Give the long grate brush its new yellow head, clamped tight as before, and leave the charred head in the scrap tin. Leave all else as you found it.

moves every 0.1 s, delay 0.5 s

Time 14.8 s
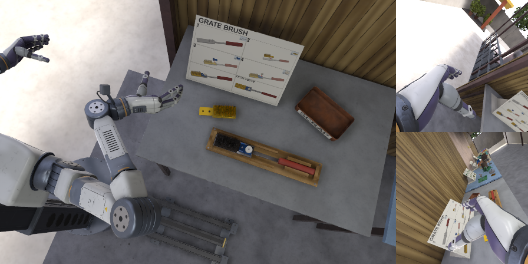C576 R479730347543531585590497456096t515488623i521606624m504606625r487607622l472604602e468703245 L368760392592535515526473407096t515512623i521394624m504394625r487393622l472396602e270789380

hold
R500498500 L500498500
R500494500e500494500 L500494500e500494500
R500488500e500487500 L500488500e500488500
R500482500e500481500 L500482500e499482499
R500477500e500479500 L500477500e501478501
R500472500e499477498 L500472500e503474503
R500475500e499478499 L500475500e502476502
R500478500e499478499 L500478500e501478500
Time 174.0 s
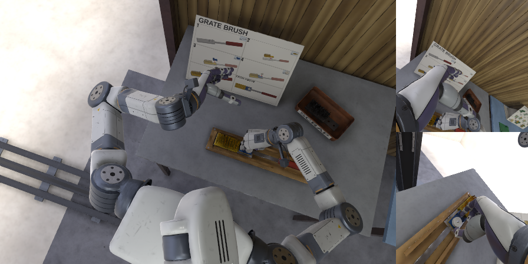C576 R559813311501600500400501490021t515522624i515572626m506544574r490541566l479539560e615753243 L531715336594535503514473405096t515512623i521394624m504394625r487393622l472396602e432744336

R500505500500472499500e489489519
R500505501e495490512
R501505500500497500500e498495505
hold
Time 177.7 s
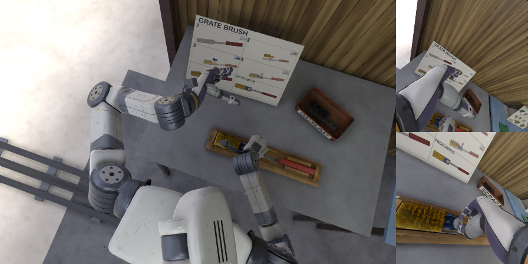C576 R559814311499600501566499575003t509534623i517559624m507545563r490543556l478542552e574787217 L531715336594535503514473405096t515512623i521394624m504394625r487393622l472396602e432744336

Rt506497500i499503500m500500502r500498504l501498503
R499503499499498500500t506490501i499511501m500497507r500498508l500499505
R499500499499488500500t505488502i498513502m499499509r500499504l501498507
R499497500499476500500t502487502i498514502r500500502l500499505
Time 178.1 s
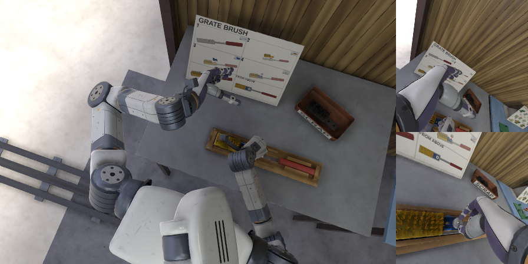C576 R559814311500600501573499568003t509534623i517559624m507545563r490543556l478542551e570788218 L531715336594535503514473405096t515512623i521394624m504394625r487393622l472396602e432744336

R500494501500461500500t501493501i499506500r500500502e547485489
R500495500500451500500t500499500i500501500m500500502e560477489
R501497499500446500500i500499500r500500502
R500499500500444501500r500500502
R500499500500444501500
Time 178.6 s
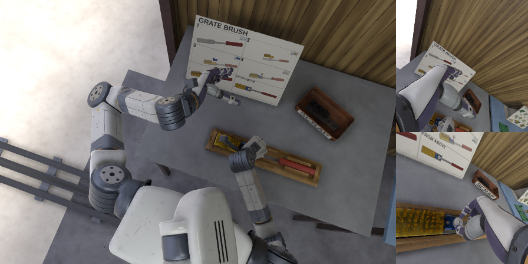C576 R559814311500600500569500572014t515527624i516568625m507543570r490541563l479540556e572788217 L531715336594535503514473405096t515512623i521394624m504394625r487393622l472396602e432744336

R501499500500445501500r500499501
R501499500500445501500
R501500501500444501500
R501500501500445501500e510482536
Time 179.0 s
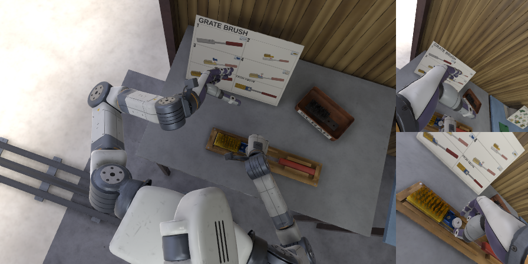C576 R559813311501600500514500599022t515521625i515573626m506543574r490541564l478539559e593780214 L531715336594535503514473405096t515512623i521394624m504394625r487393622l472396602e432744336

R500499501500444501500
R499499501500445501500
R499499501500444501500
R499500501499444500500
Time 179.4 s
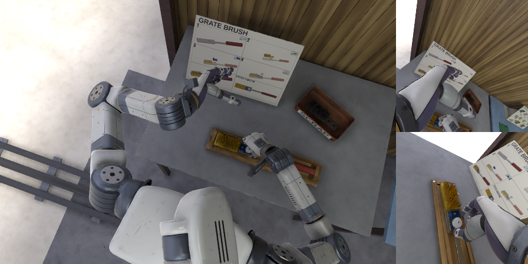C576 R559813310501600500440501580022t515521624i515573626m506543574r490540566l478539559e612764220 L531715336594535503514473405096t515512623i521394624m504394625r487393622l472396602e432744336

R499500500499446500500
R499502500499453500500
R500504500499464500500
R500506500499480499500
